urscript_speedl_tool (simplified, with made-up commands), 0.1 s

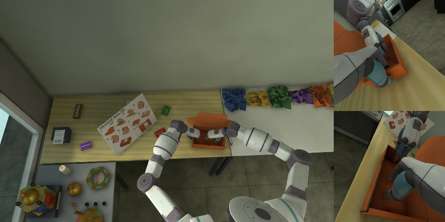R 326 1755 681, 0 100 -1, -97 0 25, 20, tips 21 29 153, 23 83 154, 9 54 92. L 183 1731 690, 7 100 6, -100 7 1, 6, tips 21 -39 153, 23 -77 155, 9 -53 84. Base. Camera 2578, -1 88 47, 100 1 0

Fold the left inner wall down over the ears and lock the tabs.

right: speedl(in_tool([0.000, 0.000, 0.000, 0.00, 0.00, 0.00]), a=5)
right: rq_move(208)
right: set_thumb([0.000, 0.000, 0.000])
right: set_index([0.000, 0.000, 0.000])
right: set_middle([0.000, 0.000, 0.000])
left: speedl(in_tool([-0.005, -0.002, -0.042, 0.00, 0.00, 0.00]), a=5)
left: rq_move(235)
left: set_thumb([0.000, 0.000, 0.000])
left: set_index([0.000, 0.000, 0.000])
left: set_middle([-0.005, -0.012, 0.020])
set_base([0.000, 0.000, 0.00])
